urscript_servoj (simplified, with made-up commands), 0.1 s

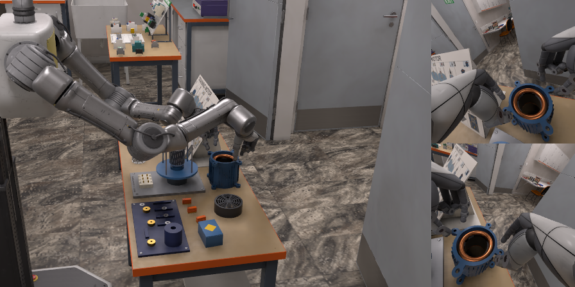R joints 50 17 -28 64 59 -66 -10, 761 -62 139, -17 19 -97, 73 69 0, 18, tips 15 27 134, 17 75 135, 7 47 80, -11 43 71. L joints 38 9 -49 89 -4 -98 102, 676 29 145, 17 -18 -97, -73 -69 0, 18, tips 15 -27 134, 16 -74 135, 7 -47 80, -11 -43 71. Torso joints 851. Base. Camera 289 -1644 963, 21 88 -43, 98 -22 4
right: servoj([0.8658, 0.2935, -0.4954, 1.1164, 1.0235, -1.1571, -0.1779])
right: rq_move(211)
right: set_thumb([0.015, 0.027, 0.134])
right: set_index([0.017, 0.075, 0.135])
right: set_middle([0.007, 0.047, 0.080])
right: set_ring([-0.011, 0.043, 0.071])
left: servoj([0.6686, 0.1637, -0.8503, 1.5447, -0.0665, -1.7053, 1.7769])
left: rq_move(212)
left: set_thumb([0.015, -0.027, 0.134])
left: set_index([0.016, -0.074, 0.135])
left: set_middle([0.007, -0.047, 0.080])
left: set_ring([-0.011, -0.043, 0.071])
set_torso([0.851])
set_base([0.000, 0.000, 0.0000])

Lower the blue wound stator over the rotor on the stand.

right: servoj([0.8654, 0.2929, -0.4955, 1.1148, 1.0240, -1.1558, -0.1794])
right: rq_move(210)
right: set_thumb([0.014, 0.027, 0.134])
right: set_index([0.016, 0.075, 0.135])
left: servoj([0.6609, 0.1642, -0.8558, 1.5382, -0.0731, -1.6900, 1.7831])
left: rq_move(211)
left: set_thumb([0.014, -0.027, 0.134])
left: set_index([0.017, -0.074, 0.136])
left: set_middle([0.006, -0.047, 0.081])
set_base([0.000, 0.000, -0.0001])
